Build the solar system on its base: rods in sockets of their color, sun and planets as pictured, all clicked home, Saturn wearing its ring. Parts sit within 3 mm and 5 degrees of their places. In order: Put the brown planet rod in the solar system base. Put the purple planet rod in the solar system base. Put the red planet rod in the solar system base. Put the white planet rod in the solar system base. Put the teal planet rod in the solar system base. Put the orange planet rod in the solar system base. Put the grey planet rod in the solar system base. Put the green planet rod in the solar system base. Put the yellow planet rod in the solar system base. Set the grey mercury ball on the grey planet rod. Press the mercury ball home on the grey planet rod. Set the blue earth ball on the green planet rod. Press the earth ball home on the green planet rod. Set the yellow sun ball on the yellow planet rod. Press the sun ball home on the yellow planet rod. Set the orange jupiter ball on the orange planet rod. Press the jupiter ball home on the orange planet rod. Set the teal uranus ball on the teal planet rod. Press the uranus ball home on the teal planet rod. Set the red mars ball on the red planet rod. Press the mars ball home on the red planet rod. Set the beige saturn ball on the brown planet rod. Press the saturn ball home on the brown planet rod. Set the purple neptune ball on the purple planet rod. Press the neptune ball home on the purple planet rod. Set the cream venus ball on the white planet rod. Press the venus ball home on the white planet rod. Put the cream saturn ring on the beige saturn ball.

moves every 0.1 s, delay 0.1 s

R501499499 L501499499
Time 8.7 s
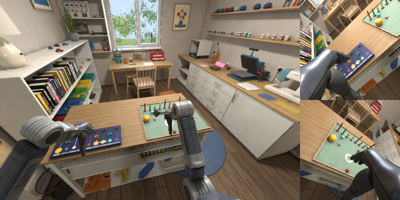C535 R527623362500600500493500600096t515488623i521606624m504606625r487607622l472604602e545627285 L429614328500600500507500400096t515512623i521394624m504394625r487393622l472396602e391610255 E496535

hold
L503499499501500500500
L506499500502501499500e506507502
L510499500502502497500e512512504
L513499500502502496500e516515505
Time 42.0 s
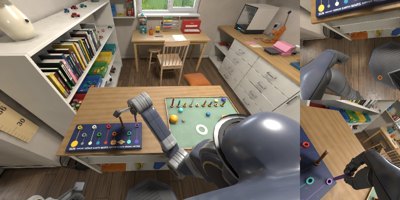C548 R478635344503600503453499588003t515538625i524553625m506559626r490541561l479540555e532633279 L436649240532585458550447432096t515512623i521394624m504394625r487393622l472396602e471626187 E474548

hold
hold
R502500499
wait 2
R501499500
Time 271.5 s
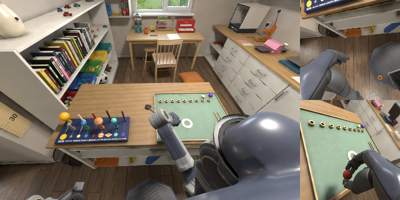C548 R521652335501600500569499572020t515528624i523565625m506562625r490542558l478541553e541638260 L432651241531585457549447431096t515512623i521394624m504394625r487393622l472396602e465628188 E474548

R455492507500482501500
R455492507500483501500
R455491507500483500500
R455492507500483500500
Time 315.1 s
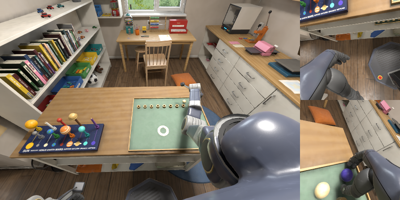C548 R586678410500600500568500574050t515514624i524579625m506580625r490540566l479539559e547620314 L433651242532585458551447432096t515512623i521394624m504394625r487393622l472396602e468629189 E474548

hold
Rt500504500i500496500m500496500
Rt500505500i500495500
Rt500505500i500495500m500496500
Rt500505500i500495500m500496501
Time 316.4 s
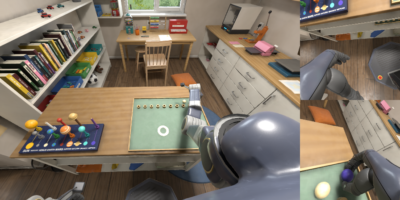C548 R586678410500600500568500574031t515522624i524569625m506568625r490540566l479539559e547620314 L433651242532585458551447432096t515512623i521394624m504394625r487393622l472396602e468629189 E474548

Rt500506499
R500493499m500498500r500500497
R500486499m500497499r499500497l501501498
R499479499
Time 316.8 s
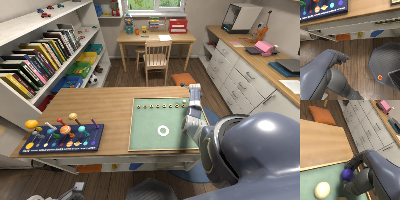C548 R586676410500600500568500574030t515524624i523569625m506569625r491540562l478539556e547620314 L433651242532585458551447432096t515512623i521394624m504394625r487393622l472396602e468629189 E474548

R499475498
R499477499r500501499l500500499
R499483499
R500490499
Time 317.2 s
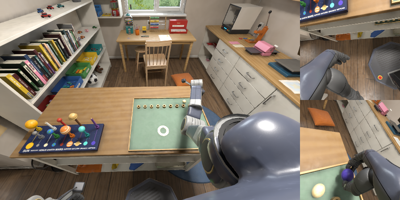C548 R586667410500600500568500574030t515524624i523569625m506568625r490541560l479540555e546620314 L433651242532585458551447432096t515512623i521394624m504394625r487393622l472396602e468629189 E474548

hold
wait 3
R499498499
hold
hold
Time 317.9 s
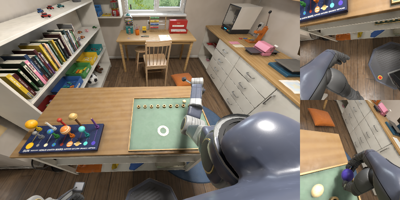C548 R586665410500600500568500574030t515524624i523569625m506568625r490541560l478540554e546620315 L433651242532585458551447432096t515512623i521394624m504394625r487393622l472396602e468629189 E474548

hold
R491497496500498500500
R482496492500496500500
R469494487500493500500
R459492484500489500500
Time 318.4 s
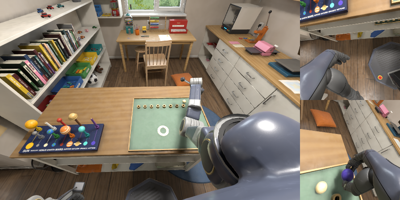C548 R580664407500600500564500577030t515524624i523569625m506568625r490541560l478540554e543623310 L433651242532585458551447432096t515512623i521394624m504394625r487393622l472396602e468629189 E474548

R453491483500488500500
R452491482500488500500t501507499i500496499r500501499l500500499e492513478
R452491482500488500500m500497499r500501498l500501499
R452491482499487500500
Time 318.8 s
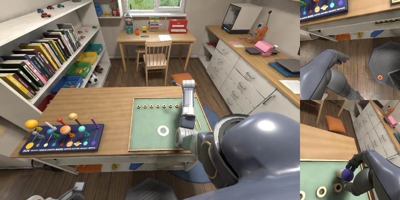C548 R560661400500600501549499587030t515524624i524568625m506568625r490542559l478540554e539630300 L433651242532585458551447432096t515512623i521394624m504394625r487393622l472396602e468628189 E474548

R451491482499487501500l501501499
R452491482500488501500r500500499
R452491482500488500500
R452491482500488500500
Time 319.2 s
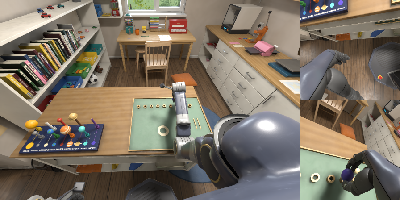C548 R538657392500600500532500595030t515524624i524568625m506568625r490542558l479541553e536633293 L433651242532585458551447432096t515512623i521394624m504394625r487393622l472396602e468629189 E474548

R452492482499487500500
R452491482499487501500
R452491482500488501500
R453491482500488500500
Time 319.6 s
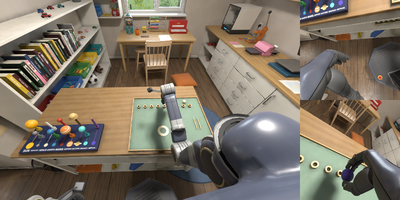C548 R517653384500600500512500599030t515524624i524568625m506568625r490542558l479541553e534634289 L433651242532585458551447432096t515512623i521394624m504394625r487393622l472396602e468629189 E474548

R453491483500487500500
R452491483500487501500
R452491482500488501500
R452491482500488500500
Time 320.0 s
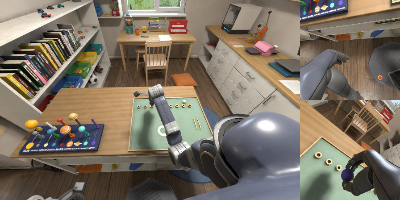C548 R495650377500600500493500600030t515524624i524568625m506568625r490542558l479541553e531634290 L433651242532585458551447432096t515512623i521394624m504394625r487393622l472396602e468629189 E474548

R453491482500488500500
R453491483500488500500
R452491483500487500500
R452491482499487501500
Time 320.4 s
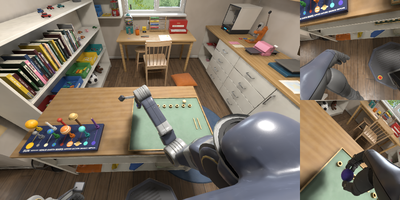C548 R474646369501600500474500597030t515524624i524568625m506568625r490542558l479541553e526632293 L433651242532585458551447432096t515512623i521394624m504394625r487393622l472396602e469629189 E474548

R453491482499488501500
R453491482500488500500
R453491482501488500500
R453491483500488501500
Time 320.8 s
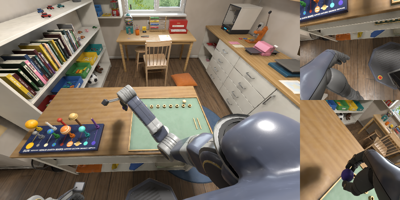C548 R452642361501600500456500590030t515524624i524568625m506568625r490542558l479541553e518628297 L433651242532585458551447432096t515512623i521394624m504394625r487393622l472396602e469629189 E474548

R453491483500487501500
R453491482500487500500
R453491482500488500500
R453491482500488501500
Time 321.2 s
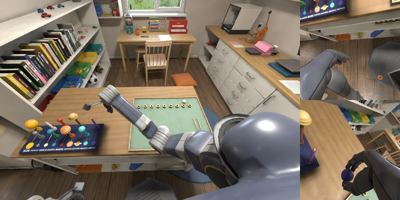C548 R431638353501600500439501580029t515524624i524568625m506568625r490542558l479541553e507621301 L434651242532585458551447432096t515512623i521394624m504394625r487393622l472396602e469629189 E474548

R454491483500488501500
R458491484500489501500
R468493487500492501500
R480495492500495501500
